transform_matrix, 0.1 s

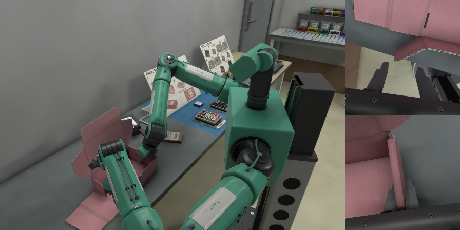R 525 12 23, 42 -14 -89, -33 -94 0, 9. L 489 310 102, -10 4 -99, -31 -95 0, 51. Base. Camera 215 869 812, 15 -84 -52, -98 -18 0
right matrix: 0.844 -0.331 0.422 0.525 -0.298 -0.944 -0.144 0.012 0.446 -0.005 -0.895 0.023; gripper: 0.009
left matrix: 0.944 -0.315 -0.101 0.489 -0.313 -0.949 0.037 0.310 -0.108 -0.003 -0.994 0.102; gripper: 0.051
base: 0.000 0.000 0.000

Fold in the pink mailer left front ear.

right matrix: 0.846 -0.311 0.433 0.522 -0.278 -0.951 -0.138 0.012 0.454 -0.004 -0.891 0.011; gripper: 0.007
left matrix: 0.941 -0.315 -0.128 0.479 -0.312 -0.949 0.044 0.321 -0.135 -0.002 -0.991 0.068
